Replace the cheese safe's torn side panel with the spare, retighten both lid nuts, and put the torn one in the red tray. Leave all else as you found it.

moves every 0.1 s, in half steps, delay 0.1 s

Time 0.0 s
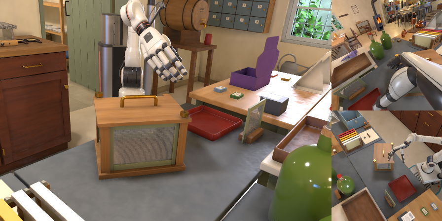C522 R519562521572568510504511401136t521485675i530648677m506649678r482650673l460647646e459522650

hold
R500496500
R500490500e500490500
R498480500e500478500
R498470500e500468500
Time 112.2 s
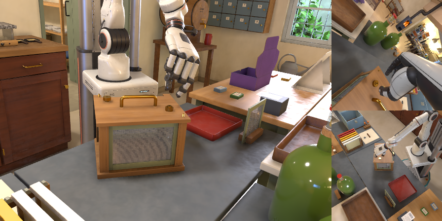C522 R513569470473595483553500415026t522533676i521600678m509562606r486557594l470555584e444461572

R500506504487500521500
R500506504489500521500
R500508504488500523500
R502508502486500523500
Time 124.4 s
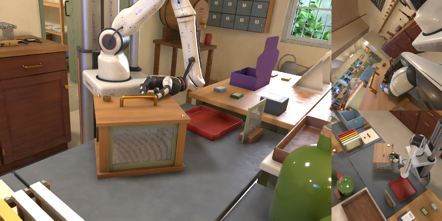C522 R493586496481512402402500519009t521545676i522588678m509564589r485561580l469560572e505487559

hold
Rt499508498i501490498
Rt499510497i502488497
Rt499512497i502486496
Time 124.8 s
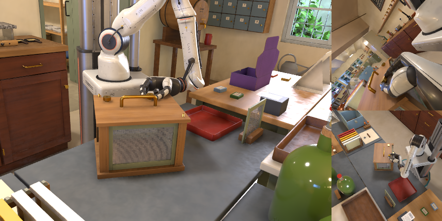C522 R493587496481512403402500519010t523545676i522589678m509564588r485561580l469560572e505487559

Rt499506498i501493498
Rt501500500i500501500
Rt500499500
Rt500498500i500502500
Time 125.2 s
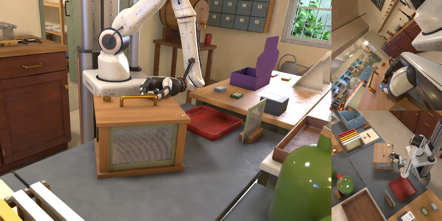C522 R493587496481512403402500519010t523545676i522589678m509564588r485561580l469560572e505487559

Rt499498500i499502500
Rt499497500i499503500
R498500500t498491500i499508500m500498506r500497504l501497503
Rt498489501i500509500m500499506r501496505l500498504
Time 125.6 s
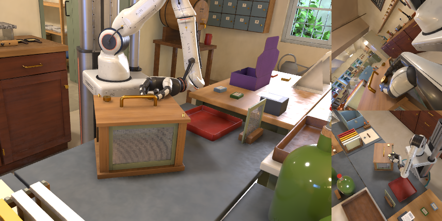C522 R494587496481512403402500519013t523543676i522592678m509564588r485561580l469560572e505487559

Rt497490501i499508500m500499511r500497509l501497508
Rt497493501i500505500m500500507r500499507l501499505
R498498500i499503500m500501506r500499505
R498494500t496496500i499501500m500500503r500500503l501500502
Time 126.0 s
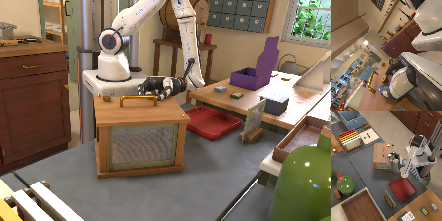C522 R493587496481512403402500519026t523534677i521601678m509562599r486557589l469556580e505487559

R498484500t498501500i500501500m500499505r500500504l501499505
R498474500t500509498i501494499m500499503r500501502l501499503
R500462502t502517497i502487498m500500497r500501497l500501498
R500454506t502519496i502483497m500500495r500500496l501501496
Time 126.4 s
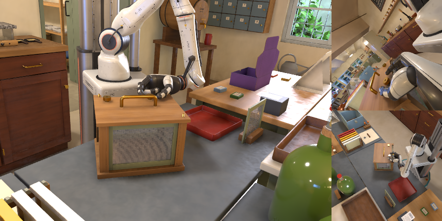C522 R493584496481512403402500519026t521534677i522602678m509561604r486557593l470555584e503485560

R499448510t500494501i499501501m500500503r500500502l500500502
R501446512m500500503r500500503
R501454510m500500503r500500503l500500503
R500466506m500501502r500500501l500500501
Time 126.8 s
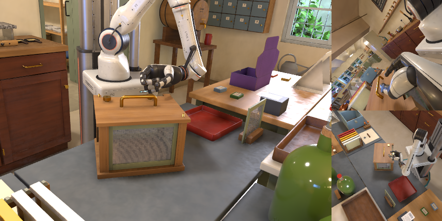C522 R494573498481513403402500519018t522539676i522596678m509561604r486557593l470556584e494478562

R498480504
hold
hold
Rl501500500
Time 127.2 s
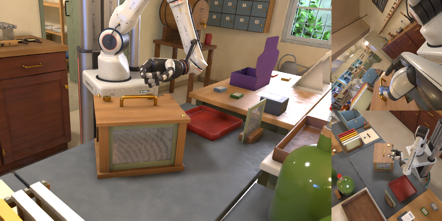C522 R494568499481513403402500519024t521534676i522598678m509562605r486557594l469556585e491475564

hold
B497501500
B489504500
B477509500
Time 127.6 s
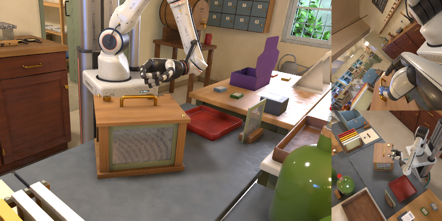C522 R494568499481512403402500519025t521534676i522598678m509562605r486557594l470556585e491475564

B465514500
B456518500
B449521500
B444522499
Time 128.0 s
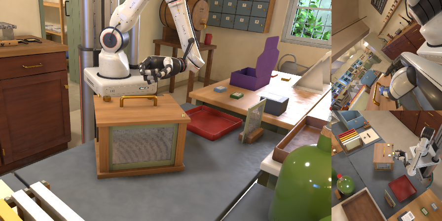C522 R492568514481512403402500519025t521534676i522598678m509562605r486557594l470556585e489475579

B441523499
B441523500
B445522500
B451519500
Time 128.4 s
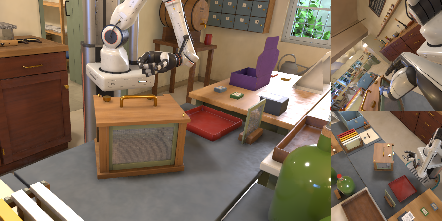C522 R488568541481512403402500519025t521534676i522598678m509562605r486557594l470556585e485475606

B458516500
B469512500
B480508500
hold
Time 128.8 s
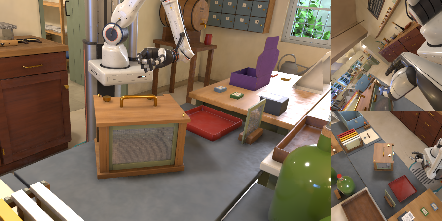C522 R485568561481512403402500519025t521534676i521598678m509562605r486557594l470556585e482475625

hold
hold
hold
hold
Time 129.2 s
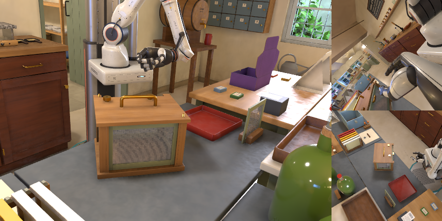C522 R485568562481512403402500519025t521534676i521598678m509562605r486557594l470556585e482475627

hold
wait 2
Rt500495502i500507502m499500506r500499501
Rt500481503i501521503m498505529r499498519l501497507
Rt500467502i504531502m497534559r498515555l501500536
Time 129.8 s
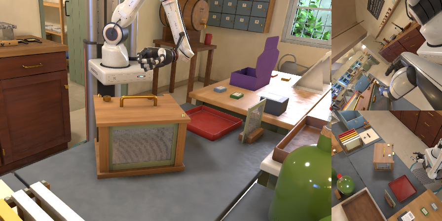C522 R485568562481512403402500519027t521533677i521600679m509562607r486557594l470556585e482475627

Rt501464499i506535498m498567561r496561574l496532564
Rt500469496i504523497m499577538r497590554l487581555
Ri504515497m500552512r498574520l489582524
Ri503508498m500524501r500529500l495551496
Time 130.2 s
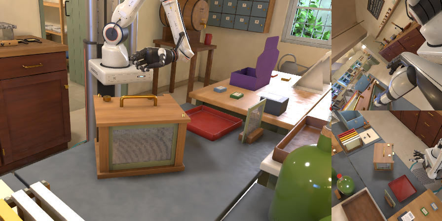C522 R485568562481512403402500519119t522492678i527640679m506625677r482613673l465590653e482475627

Rr500511498l501519492
Rl501510495
Rm500501500l500508496
Rl499506497
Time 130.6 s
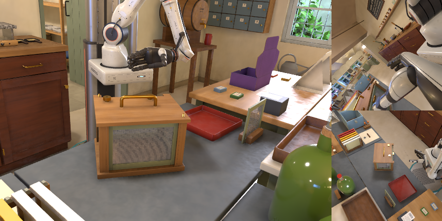C522 R485568562481512403402500519136t521485675i530648677m506648678r482649673l461641649e482475627

Rt500508502i500497501m500498500r500496500l499496502
R496494496498502494500t500513502i500492501m500492500r500491500l500491505
R497488490499502486500t500515501i500488501m500489500r500487500l500492504
R493482482498504472500t500511500i500489500m500489500r500487500l501493503
